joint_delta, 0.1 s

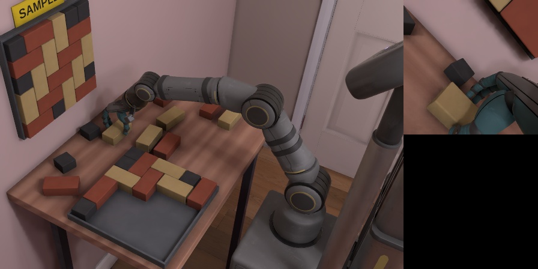R joints -4 30 1 76 -8 37 11, 635 45 31, 1 0 -100, 100 -3 1, 50, tips 13 8 105, 18 70 106, 3 70 105. Torso joints 357. Base. Camera -24 886 940, 31 -69 -66, -88 -47 7

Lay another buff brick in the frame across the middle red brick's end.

R500500500501500499500499t500502500i499498500m500498500 B500500500
